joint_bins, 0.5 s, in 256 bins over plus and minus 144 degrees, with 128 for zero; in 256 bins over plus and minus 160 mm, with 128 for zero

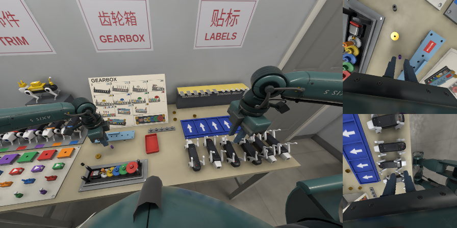R joints 124 70 -120 132 -80 85 -37, 331 -272 202, -1 0 -100, -100 -8 1, 21. L joints 92 49 -111 96 -91 71 -29, 476 258 69, 0 1 -100, 97 25 0, 22. Torso joints 401. Base. Head -8 42. Camera 112 -12 536, 74 -10 -67, -14 -99 0

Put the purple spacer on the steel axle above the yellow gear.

128 128 128 128 128 128 128 50 128 128 128 128 128 128 128 51 128 128 128 128 128 128
